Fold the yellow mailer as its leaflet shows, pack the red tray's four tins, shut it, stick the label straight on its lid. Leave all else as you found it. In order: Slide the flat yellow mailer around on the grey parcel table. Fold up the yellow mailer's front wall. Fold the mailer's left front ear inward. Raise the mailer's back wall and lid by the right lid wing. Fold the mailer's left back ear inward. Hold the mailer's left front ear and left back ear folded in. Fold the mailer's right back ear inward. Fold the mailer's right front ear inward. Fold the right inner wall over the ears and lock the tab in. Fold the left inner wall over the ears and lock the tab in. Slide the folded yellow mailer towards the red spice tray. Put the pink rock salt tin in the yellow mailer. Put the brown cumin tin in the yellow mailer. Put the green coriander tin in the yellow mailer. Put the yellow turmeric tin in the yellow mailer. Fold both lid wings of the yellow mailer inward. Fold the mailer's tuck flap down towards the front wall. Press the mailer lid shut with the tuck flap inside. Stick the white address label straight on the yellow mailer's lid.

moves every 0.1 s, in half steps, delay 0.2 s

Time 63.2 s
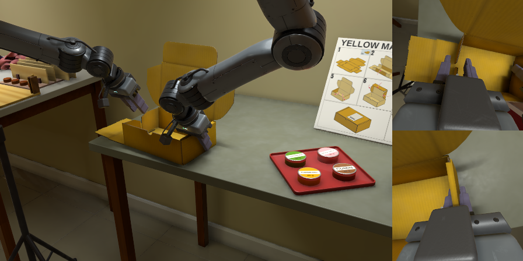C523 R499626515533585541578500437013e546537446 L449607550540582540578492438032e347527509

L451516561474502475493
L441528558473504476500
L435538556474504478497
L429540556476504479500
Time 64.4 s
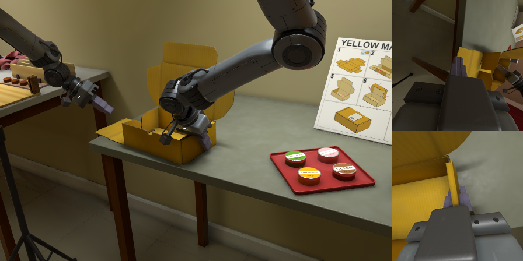C523 R499626515533585541578500438013e547537446 L418621580574567501559435453000e352520526

hold
L496500502
L496498505
hold
hold
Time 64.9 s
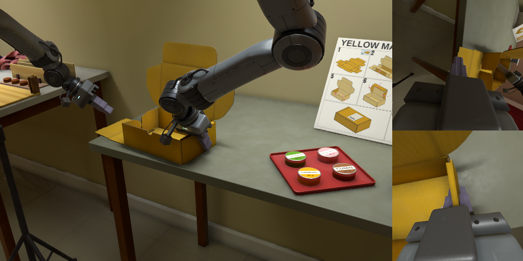C523 R499626515533585541578500438013e546537446 L418621580574567501560435452000e352520526

hold
R502524501
R502526501
hold
R503528500507500490510 L497500500
R503528500507500490505
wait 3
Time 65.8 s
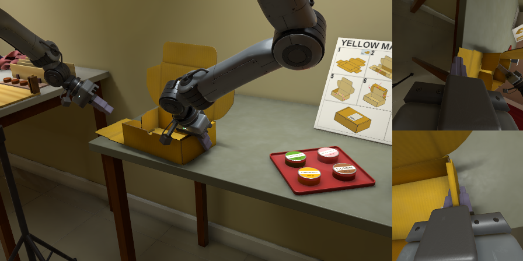C523 R499626515533585541578500438013e546537446 L418621580574567501560435452000e352520526

hold
R503528500
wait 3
R503528500506500489493
hold
hold
